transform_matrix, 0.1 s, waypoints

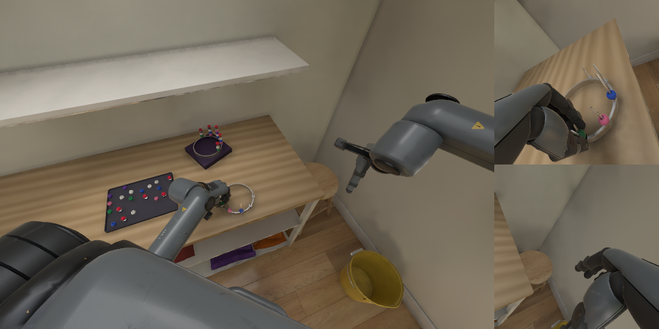R 520 -144 1074, 0 0 -100, 96 -28 0, 96, tips 17 -13 122, 29 106 123, 6 107 125, -18 107 121. L 414 250 823, 1 0 -100, -94 35 -1, 9, tips 16 -32 125, 25 -59 125, 6 -57 125, -13 -41 60. Camera 121 28 1500, 58 23 -78, 36 -93 0
right matrix: 0.278 0.961 -0.001 0.520 0.961 -0.278 0.002 -0.144 0.002 -0.002 -1.000 1.074; gripper: 0.096; thumb: 0.017 -0.013 0.122; index: 0.029 0.106 0.123; middle: 0.006 0.107 0.125; ring: -0.018 0.107 0.121
left matrix: -0.352 -0.936 0.008 0.414 -0.936 0.352 0.003 0.250 -0.005 -0.006 -1.000 0.823; gripper: 0.009; thumb: 0.016 -0.032 0.125; index: 0.025 -0.059 0.125; middle: 0.006 -0.057 0.125; ring: -0.013 -0.041 0.060

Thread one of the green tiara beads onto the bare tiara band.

right matrix: 0.270 0.963 -0.005 0.520 0.963 -0.270 0.002 -0.144 0.001 -0.005 -1.000 1.074
left matrix: -0.344 -0.939 0.000 0.413 -0.939 0.344 0.009 0.250 -0.009 0.003 -1.000 0.819; gripper: 0.000; thumb: 0.016 -0.040 0.123; index: 0.025 -0.054 0.123; middle: 0.006 -0.054 0.124; ring: -0.013 -0.041 0.059
